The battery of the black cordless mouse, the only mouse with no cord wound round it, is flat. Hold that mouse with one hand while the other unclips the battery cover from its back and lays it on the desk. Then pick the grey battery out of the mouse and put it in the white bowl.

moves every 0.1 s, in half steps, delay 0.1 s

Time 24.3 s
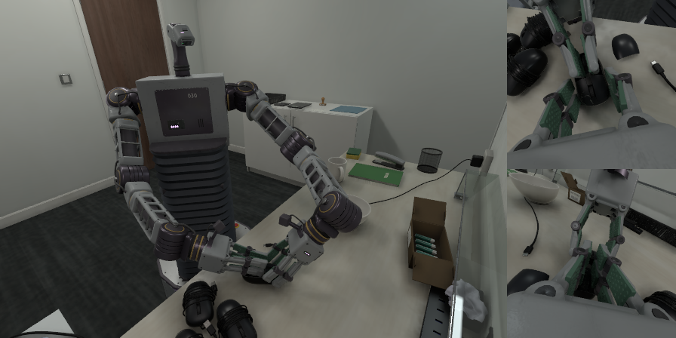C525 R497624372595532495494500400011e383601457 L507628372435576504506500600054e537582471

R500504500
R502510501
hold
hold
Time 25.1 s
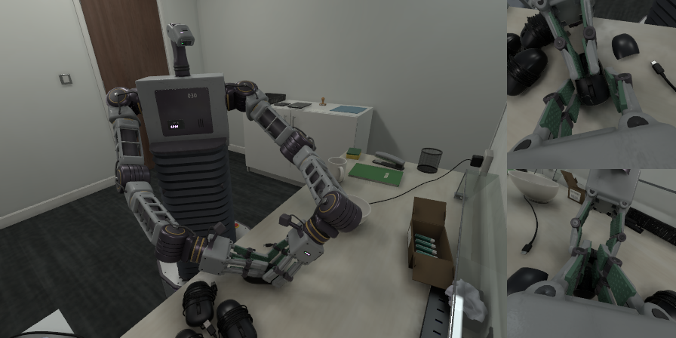C525 R497626372595532495495500400013e384600457 L507628372435576504506500600054e537582471

hold
R499496502
R499492502
R499484502
R498478503
R496474502
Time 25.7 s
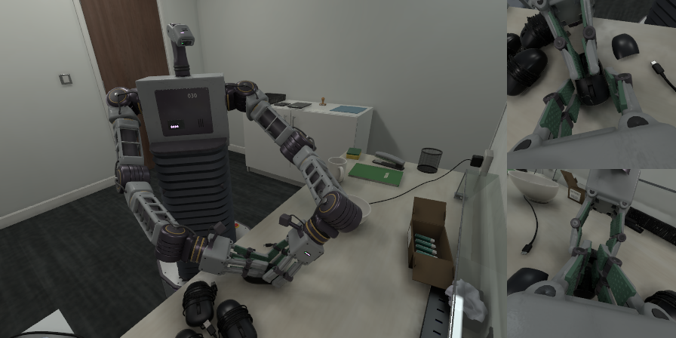C525 R498625372594532495495500400013e384600457 L507628372435576504506500600054e537581471

R494472501 L500504504
R492466502
R488462504
R483462504
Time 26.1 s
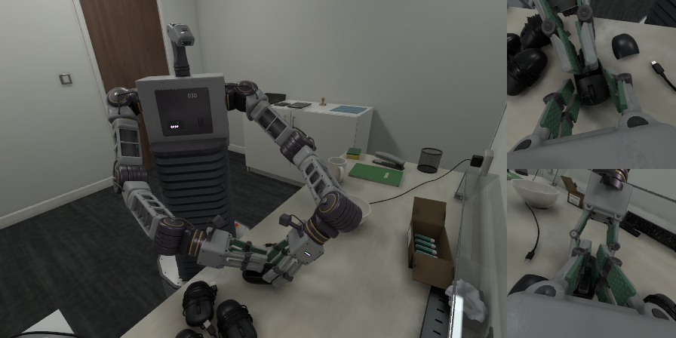C525 R497619372594532495494500400013e382600456 L507628372435576504506500600054e537581471

R483468504
R487480501 L498504503
hold
hold
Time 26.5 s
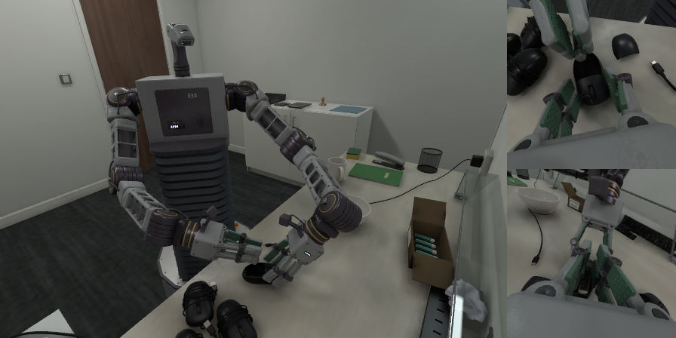C525 R494613372595532495494500400013e378601455 L507628372435576504506500600054e537581471

hold
hold
R498496503 L498500503500500500518
L498498503
hold
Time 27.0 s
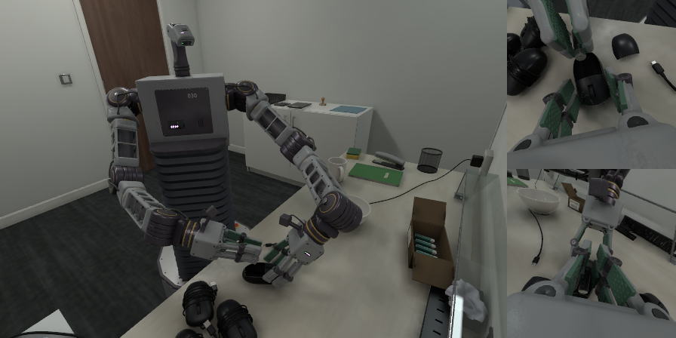C525 R494613372595532495494500400013e378601456 L507629372435576504506500600066e537582471

L501492503
L507480504
L515464503
L525450502
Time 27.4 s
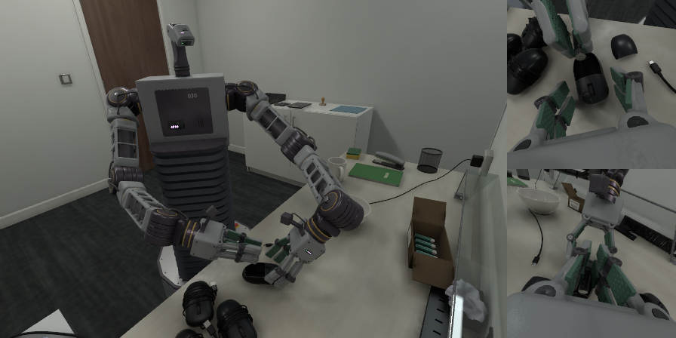C525 R494613372595532495494500400013e378601456 L508626372435576504506500600072e537581471

L534446506500498500500
L547454516500496500497
R502496504 L560466529501496503495
R517496514499498502500 L568478542500496504500e528502527
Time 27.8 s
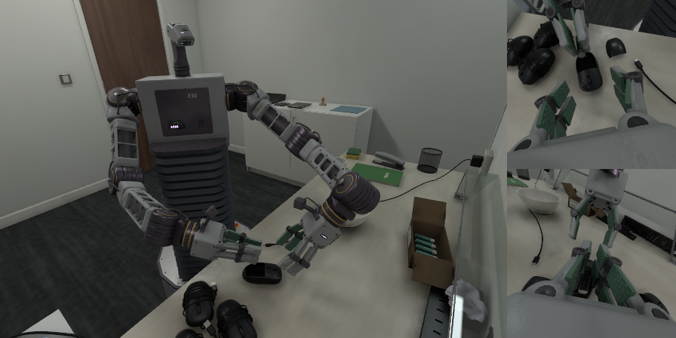C525 R494613372595532495494500400013e378601456 L519616375435576502504500600067e544577474

R539498525500496504500 L577488550500494504497
R560498539500494507500 L581494552501494506500
R576498549499494509500 L582494553501494506500
R583498551499494509500 L578494553501494506500
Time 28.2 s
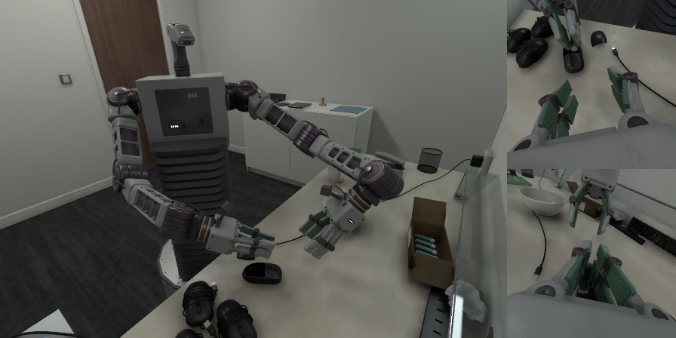C525 R507614379593537499499500400013e385598455 L537615385432573499499500600064e552578484

R577498547499494509500 L573492549500494504500
R546498532 L544494531500496504500
Re505482484 L514494511501498503497
Re487480475
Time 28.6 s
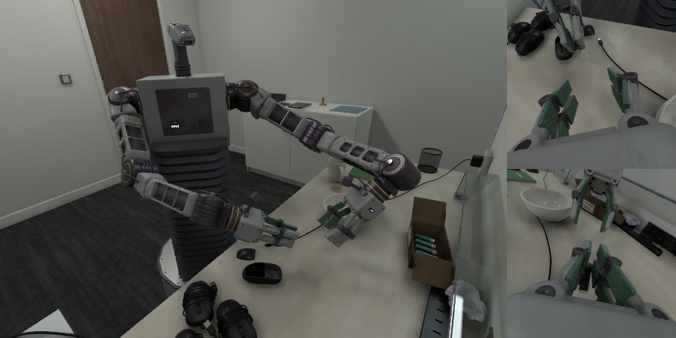C525 R519614386591541501501499400013e392594455 L548614392430571496495501600064e557577490

Re486476474
R495496504500498500500e492474478
Re494474480
R498496503e494474480
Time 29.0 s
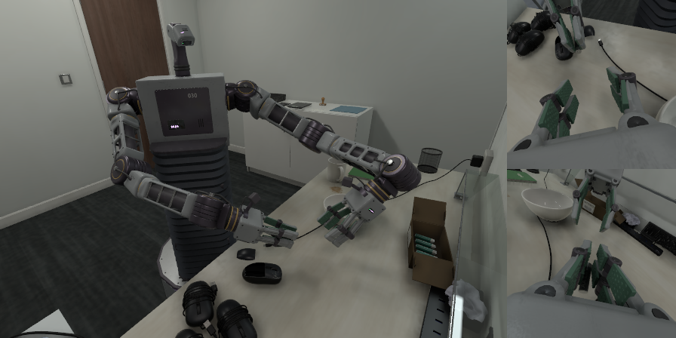C525 R518614386591540502502499400013e387589449 L548614391430571497495500600061e557577489

R496498502e496476481
Re496474483 L496496502
R496496502e498474484
Re501474484
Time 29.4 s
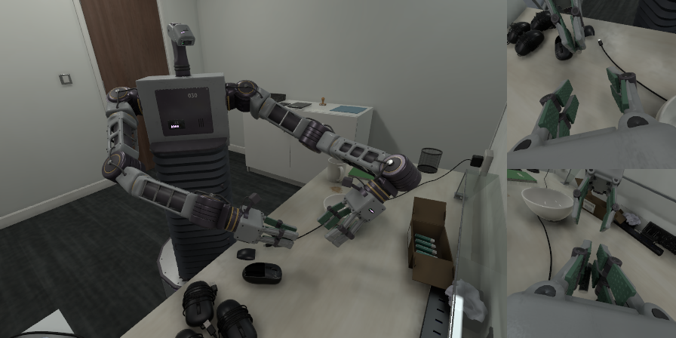C525 R518614386591540501502499400013e384585446 L548614391430571497496500600061e557577489

Re501474487
R496496502e503474488
Re503474488
R510500511502498501500 L506496509
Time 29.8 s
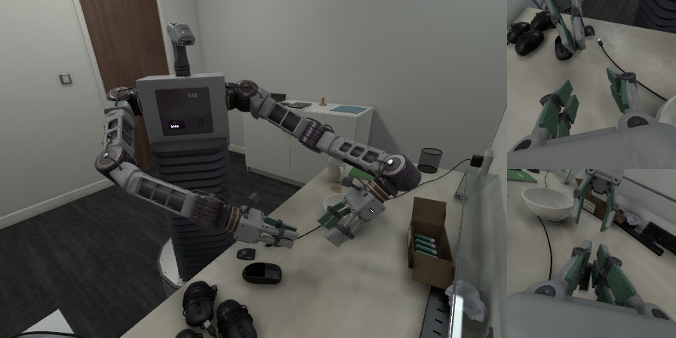C525 R518614386592540501502499400013e383580443 L548614391430571497496500600061e557577489

R538508527502496504500e549484508 L523494520500498500500
R554518537501496506500 L531494522499498502500
R547530530498498506500 L519496515
R529536521498498503500
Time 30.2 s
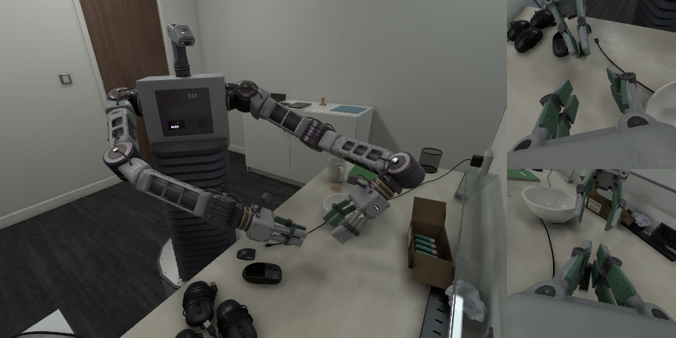C525 R528619391590543504505500400013e393577445 L553614395429570496495500600061e558577492

R516534515
R508528510
R503518507
R498512503
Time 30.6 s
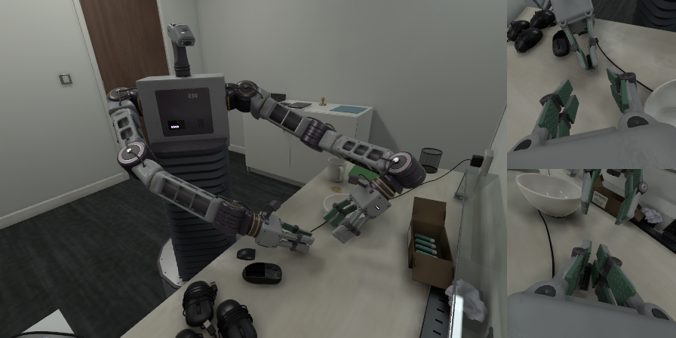C525 R531626393590544505505500400013e399579449 L553614394429571496495500600061e558577492

R498506503
R496504502500500500517
hold
hold
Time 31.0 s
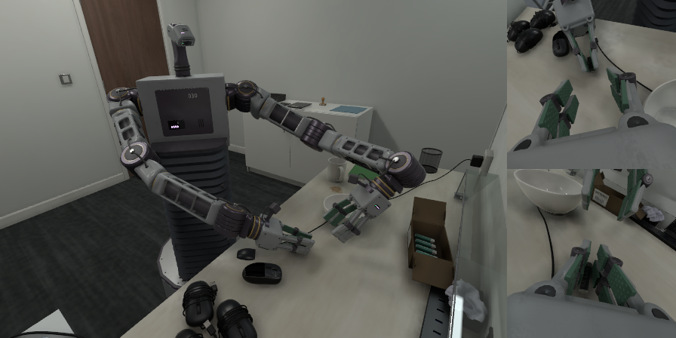C525 R531628393590543505506500400027e400579449 L553614394429571496495500600061e558577492

hold
hold
hold
R484484502
R471472500
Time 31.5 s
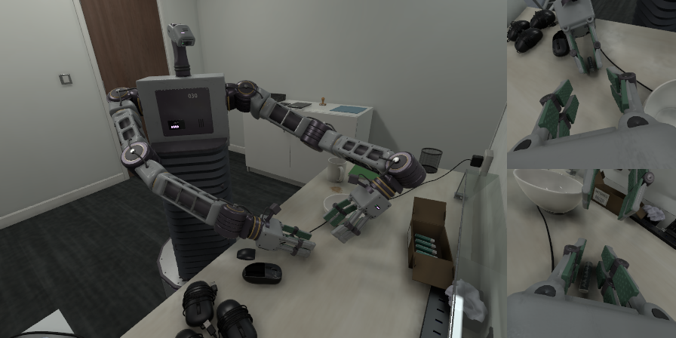C525 R531628393590544505506500400030e398579448 L553614394429571496495500600061e558577492

R456460498500502500500
R447456501501504503506
R433456500500506504500
R429460499501510506500
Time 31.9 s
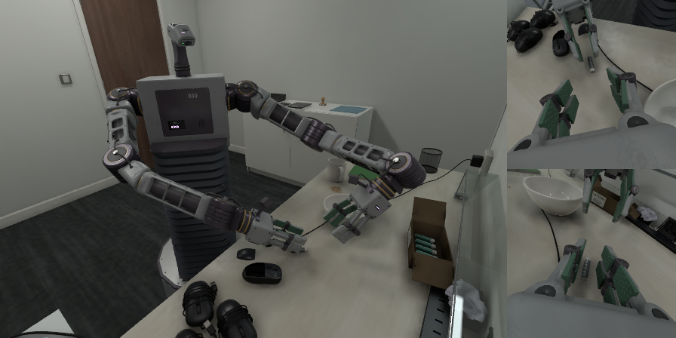C525 R521620392589545502503500400035e380576440 L553614394429571496495500600061e558577492

R421460497503512507505 L489498502500500500497
R414458497502514508500 L476500501
R410458496501516510505 L458500499
R410458496502516511500 L443502499
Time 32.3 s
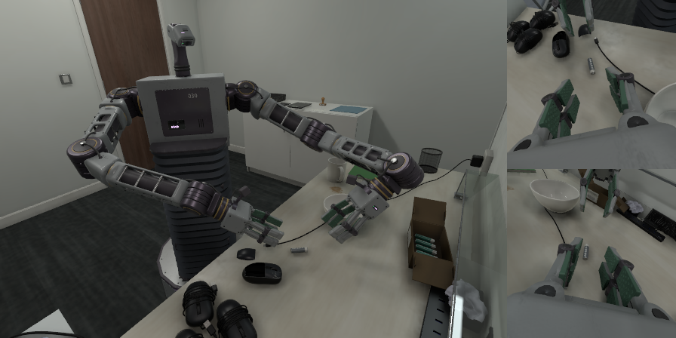C525 R504612391586550493492500400044e360562434 L549614394429571496495500600058e558578493

R410456496502516511505 L433504500
R408456495502516511500 L432504499
R409456494502516511505 L439502499
R411458495502518511500 L451502499500498500497
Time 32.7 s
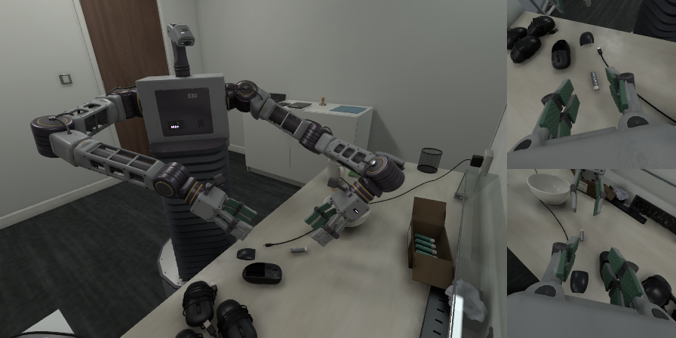C525 R487604390582555485481501402052e347547433 L537616394429571496495500600058e558581495

R419462496501516510503e447434516 L469500499
R435468498500512507500 L487498501
R458480499501508506500
R483490501
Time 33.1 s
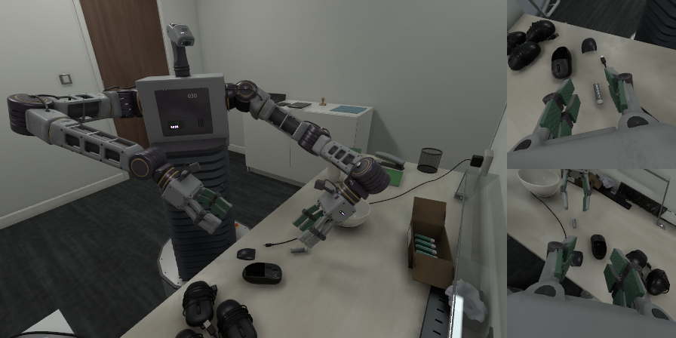C525 R469596389576560475469500405060e333532436 L530616393429571496494500600055e557583496

R496496502
hold
hold
hold
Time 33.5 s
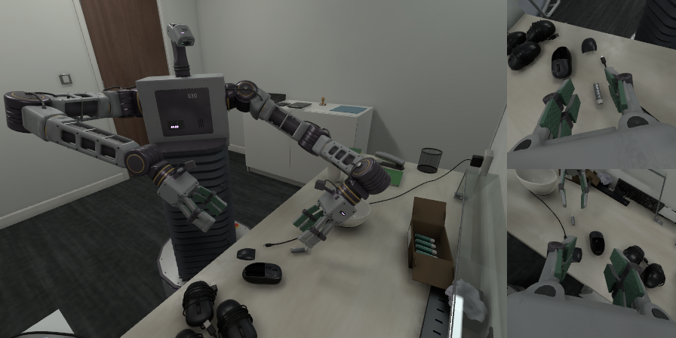C525 R468596389575561475468500405060e333532437 L530616393429570496494500600055e557583496

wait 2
L491504503500502500494
L481510504500502500483
L473518504498502499500
L473522504498504499490
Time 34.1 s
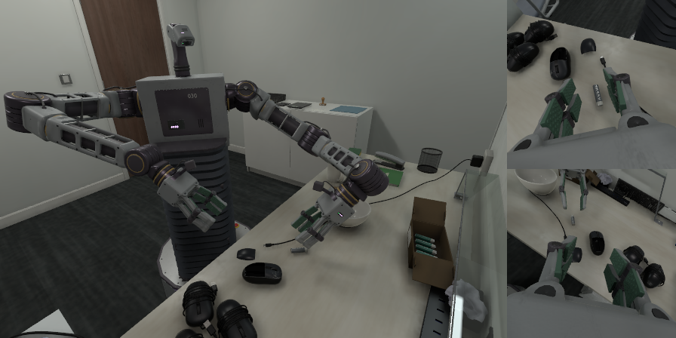C525 R468596389575561475469500405060e333532437 L528618393429570497495500600038e557584496

L478524505
L483524504
L491522503
L496520502
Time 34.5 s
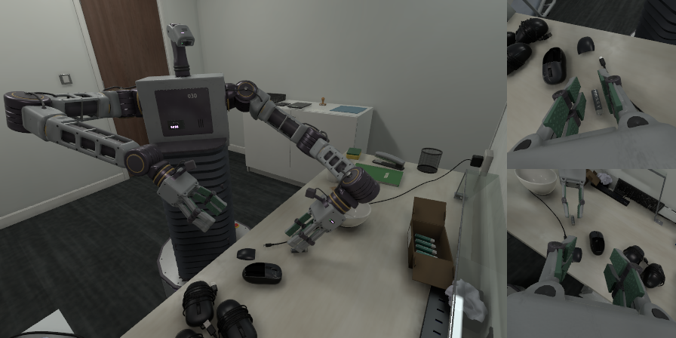C525 R468596389575561475469500405060e333532437 L524624394429571497497500600034e556586496

L499516502500500500500
L499510502
L499504502
hold
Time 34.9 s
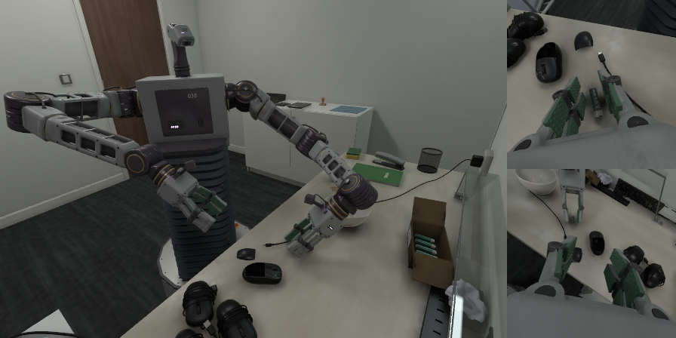C525 R468596389575561475469500405060e333532437 L524628394429570498497500600034e555587496

hold
L498496503500500500473
hold
hold
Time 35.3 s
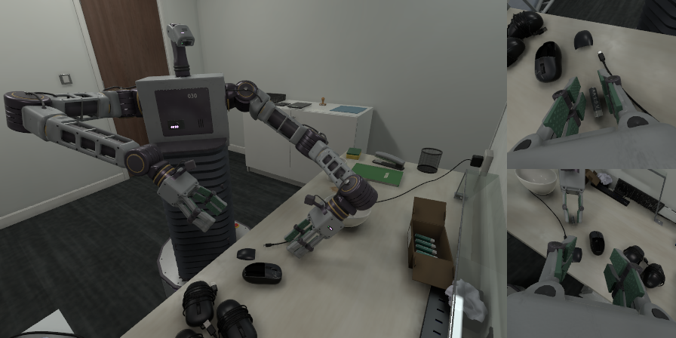C525 R468595389575561475469500405060e333532437 L524628394429570498497500600024e555587496

hold
hold
hold
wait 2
L502478504500492500500
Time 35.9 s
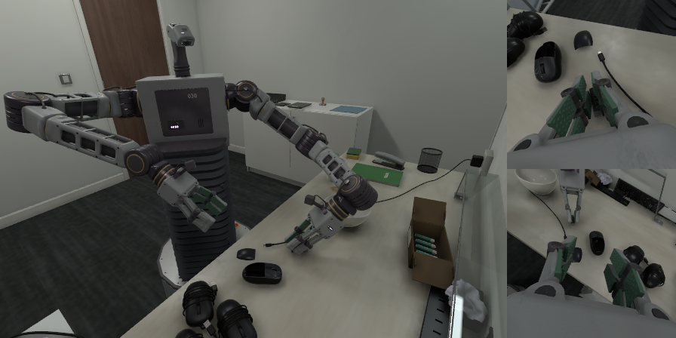C525 R468596389575561475469500405060e333532437 L524628394429570498497500600013e555587496

L506458506500484500500
L511440509498478499500e518492531
L512428510500472500500
L514424511500468500500
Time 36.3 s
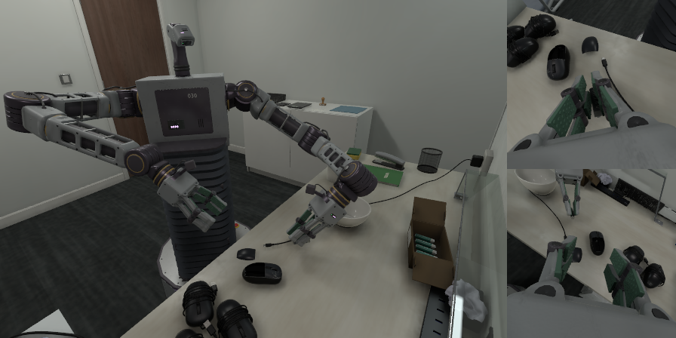C525 R468595389575561475469500405060e333532437 L526619395430571488484500599013e558586501

L517430514500468500500
L524450518499466502500
L530470520499466502500
L536484526499464502500
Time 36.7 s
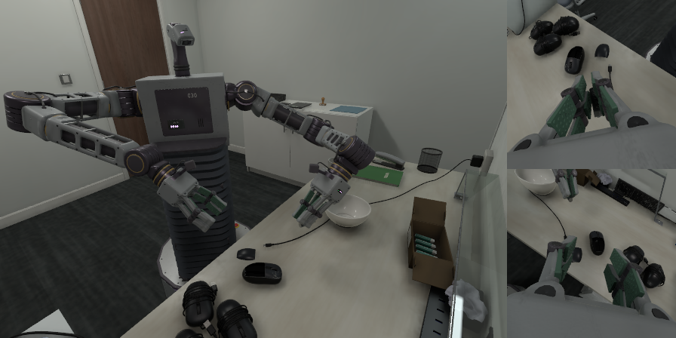C525 R468596389575561475469500405060e333532437 L532607399437571469456500590013e567579517

L538492527500464500500e530452567
L533496526500470500500e525450557
L528496523500474500500e518452545
L526496519500476500500
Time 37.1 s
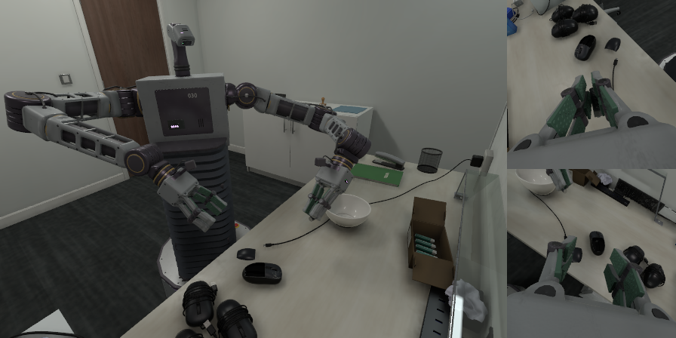C525 R468595389575561475469500405060e333532437 L539606403445571456438500578013e572570528

L522496517500480500500e510464533
L518496516500482500500e504482527
L514496516500484500500e500498526
L515496517500484500500
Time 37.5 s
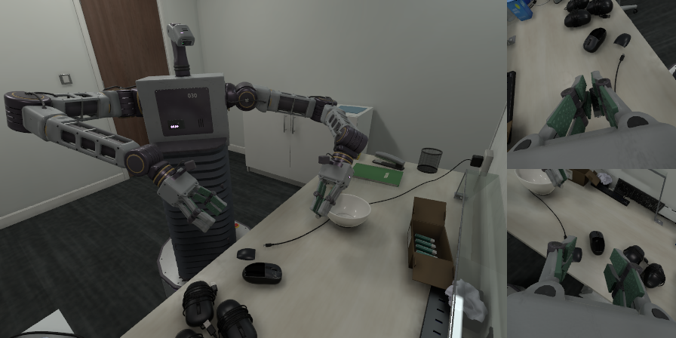C525 R468596389575561475469500405060e333532437 L544606406453571447426500567013e575561538

L521496519500478500500
L528496523500472500500
L533496526500468500500
L536496528500466500500
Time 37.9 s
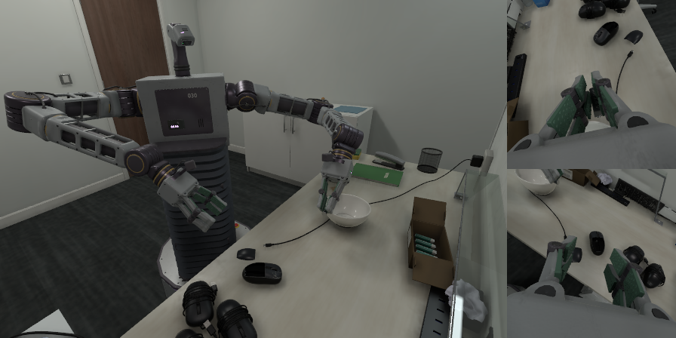C525 R468596389575561475469500405060e333532437 L550606410462571440415500553013e573566544

L538496529500464500500
L538496529501462498500
L539496528501462498500
L539496528498464499500
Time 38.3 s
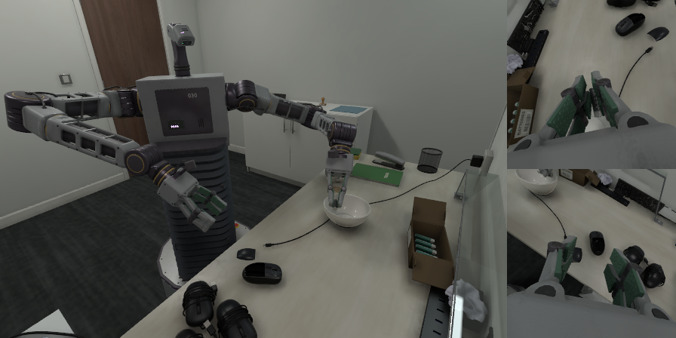C525 R468595389575561475469500405060e333532437 L559606416480571432404500528013e568574554

L539496528498464499500
L539496528500464500500
L535496527500466500500
L526496522500472500500
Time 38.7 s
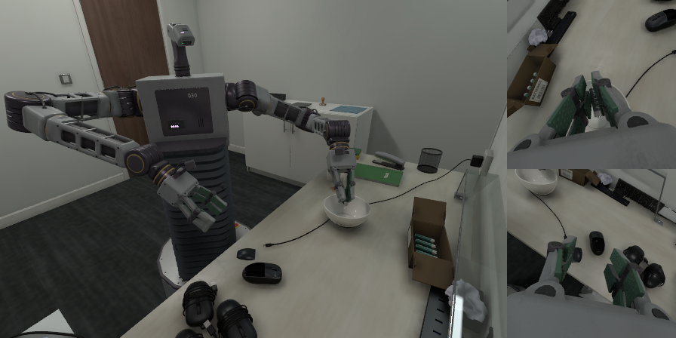C525 R468595389575561475469500405060e333532436 L568606422499571429400500501013e563579561

L517496514500482500500
L506496506501492498500
hold
hold
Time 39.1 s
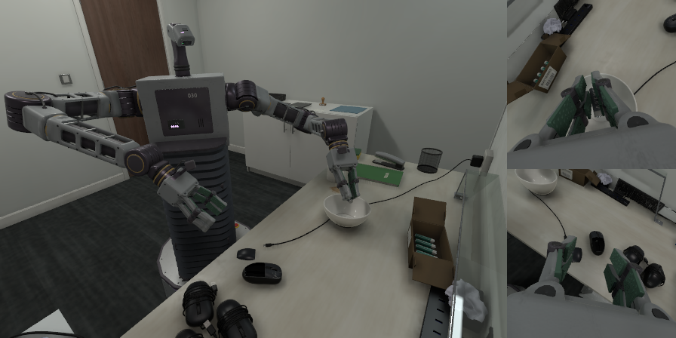C525 R468596389575561475468500405060e333532436 L571605424507571430401500490013e561582564

hold
hold
L498510503
L500526504
L500538504e497502505
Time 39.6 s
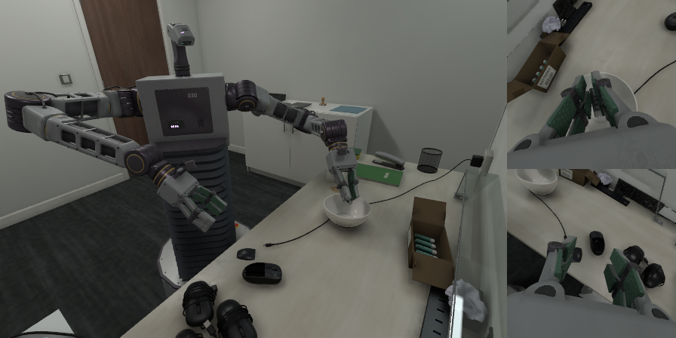C525 R468596389575561475469500405060e333532436 L571608424507571430401500490013e561582564

L500544504e497502505
L498546503e496504502
L498542503e497506501
L498534503e498504499
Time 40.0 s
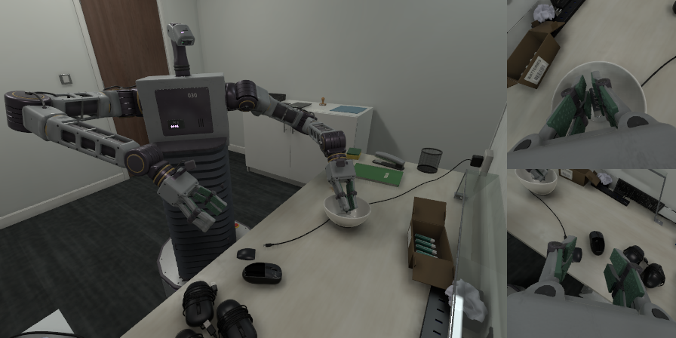C525 R468596389575561475468500405060e333532436 L571619425507571430401500490013e560583565

L498526503e499504497
L499518502e500502496
L499516502e500502496
L499510502e502500497
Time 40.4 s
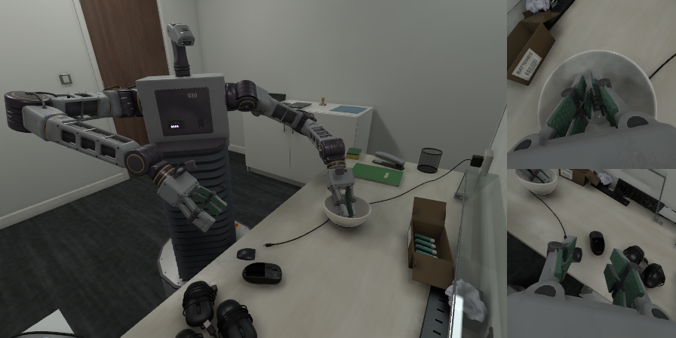C525 R468595389575561475468500405060e333532436 L571625425507571430401500490013e559584566

L499506502500500500515
hold
hold
hold
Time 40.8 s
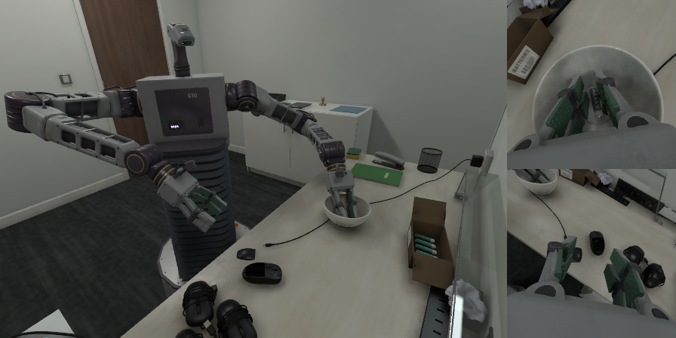C525 R468596389575561475468500405060e333532436 L572626425507571430401500490028e559584566

hold
hold
L497482505
L496464509
L496448514
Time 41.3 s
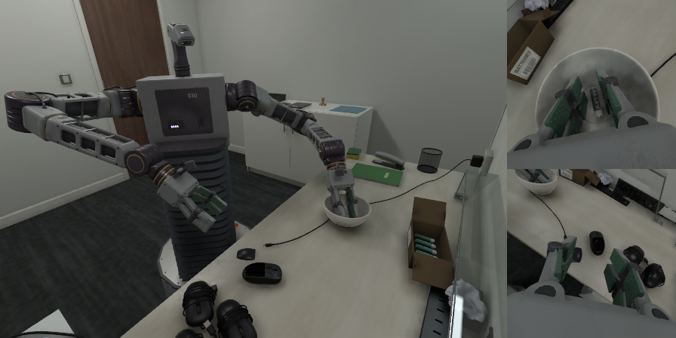C525 R468596389575561475469500405060e333532436 L571624425507571430400500490028e559584566

L498438518500500500508
L504430517
L510426514500500500523
L520420513e510484495
